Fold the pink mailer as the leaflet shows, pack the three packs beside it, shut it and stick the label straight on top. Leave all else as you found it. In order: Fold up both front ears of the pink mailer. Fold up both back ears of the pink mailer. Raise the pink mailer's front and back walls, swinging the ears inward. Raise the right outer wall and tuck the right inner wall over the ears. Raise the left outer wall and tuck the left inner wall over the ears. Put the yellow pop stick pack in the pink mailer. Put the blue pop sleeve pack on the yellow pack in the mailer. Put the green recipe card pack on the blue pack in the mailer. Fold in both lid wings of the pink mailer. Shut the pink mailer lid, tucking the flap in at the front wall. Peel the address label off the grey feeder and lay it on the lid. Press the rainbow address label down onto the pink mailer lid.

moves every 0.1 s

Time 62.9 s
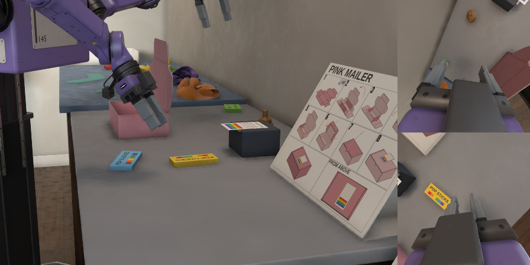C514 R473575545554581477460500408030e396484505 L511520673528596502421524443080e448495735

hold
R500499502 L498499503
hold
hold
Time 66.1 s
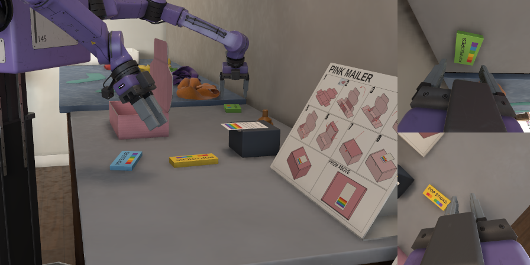C514 R472574543553581475459500409030e395484505 L531591744499596529400500498080e453507732

L498536497e511509490
L500532498
L500522500
L500511500
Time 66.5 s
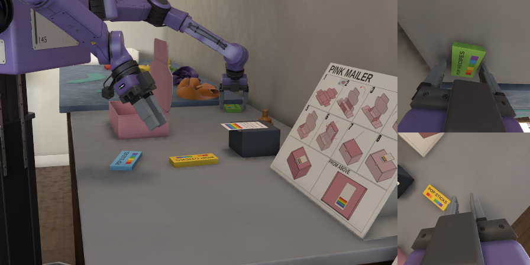C514 R473574543553581475459500409030e394485505 L530603743499596529400500498080e457510729

L499504500
hold
hold
L500500500500499500477
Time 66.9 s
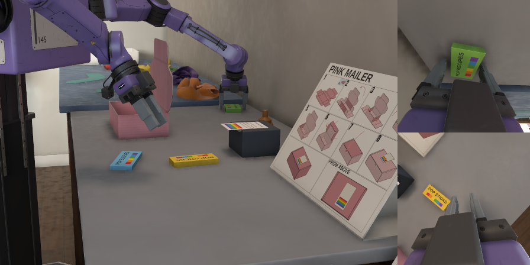C514 R472574543553581475459500409030e395485505 L530603743499596529400500498078e457510728

L500500500
L500500500
hold
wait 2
R485493483496488510540 L500491500
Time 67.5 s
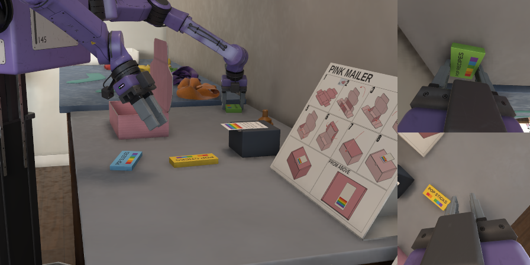C514 R472574543553581475459500409030e395485505 L530603743499596529400500497060e457510728

R470487466492475520540 L499480497
R455492449490464527531e439490474 L497464481
R450503445492461528500e440503474 L492452461
R457511454495467523500e454511480 L490449443
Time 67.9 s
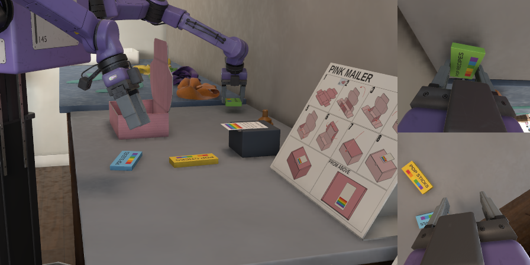C514 R460572530539591482492484402075e378482498 L529594739499596529400500497060e454507732

R471511468497476516500e470511488 L488453435
R486507484498487509500 L488459431
L487463430
L487463428e510491492
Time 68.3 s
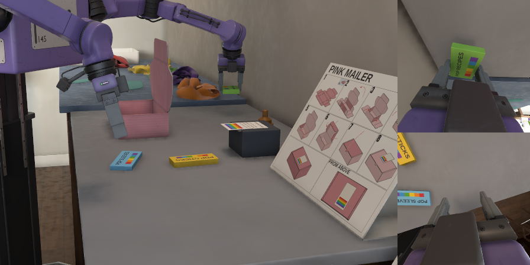C514 R453575522528595487516482403075e371484495 L525579716500596529400500497060e451505733

R499500499 L486463427
L486463426
L486464425
L486465425
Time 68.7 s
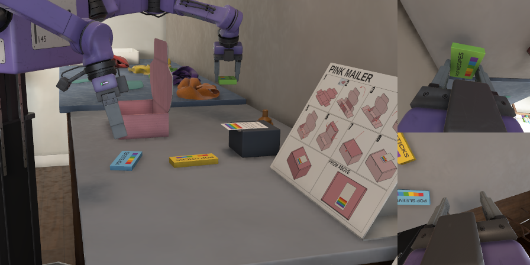C514 R453575522528595487516482403075e371484495 L520567692500596529400500497060e456500728

L486466425
L485466425e525473463
L485465425e524472459
L485465425e522472455
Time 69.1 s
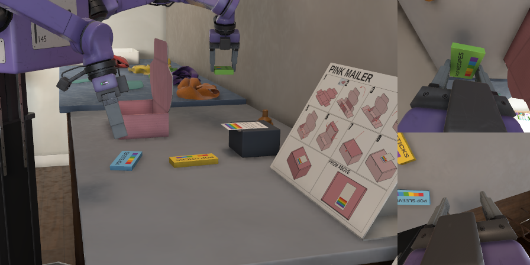C514 R453575522528595487516482403075e371484495 L515555668499595530400500497060e464491717

L486467428e519471452
L489474442e513477460
L492482459
L496490479
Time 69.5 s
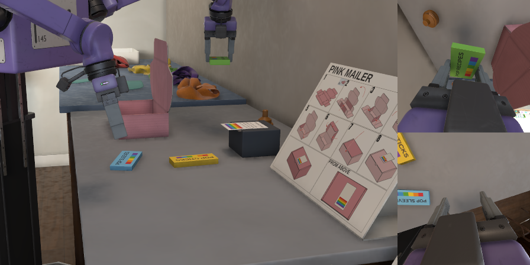C514 R453575521528595487516482403075e371484495 L511546647499595530400500497060e469482703

hold
hold
L500500500
hold
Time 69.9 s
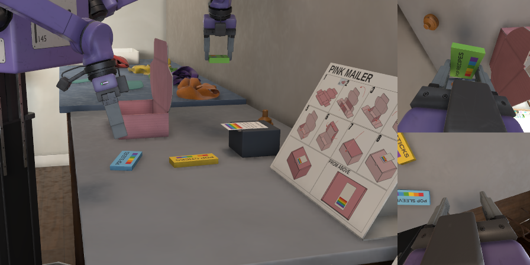C514 R453575522528595487516482403075e371484495 L511545645499596529400500497060e470481701

hold
hold
L500500500500501500500 B500500501
B498500508
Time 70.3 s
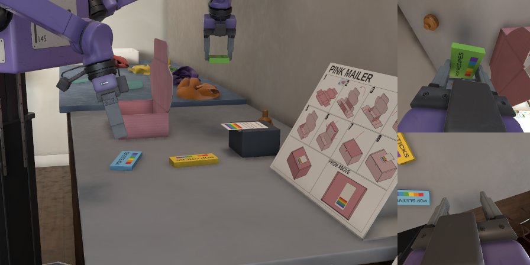C514 R453575522528595487516482403075e371484495 L511545645499596529400500497060e470481701

B493500521
B488500536
L498499503 B484499547
R499498503 B480499556
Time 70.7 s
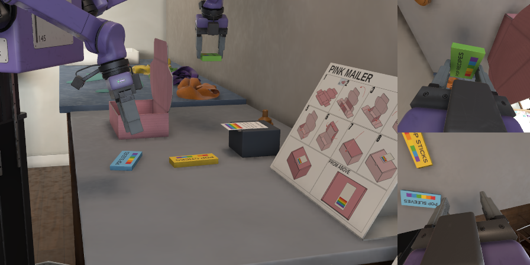C514 R460575535529595491528482406075e380484498 L503545664495596529401500485060e458481712

L498499502 B477499564
L499499501500499500500 B475499568
B475499571
B475499571
